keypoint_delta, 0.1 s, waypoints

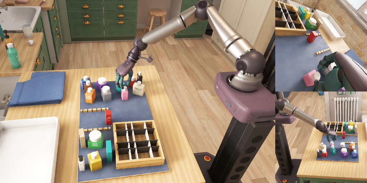R -25 765 1007, 0 100 0, -73 0 -68, 32, tips 15 23 124, 24 70 125, 7 70 125, -10 41 66, -21 39 59. Base. Camera 872, 4 63 78, 100 -6 0

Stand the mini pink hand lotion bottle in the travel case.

R500517500494500495505500505t500507500i500494500m499494500r500500500l500500500 B501500500
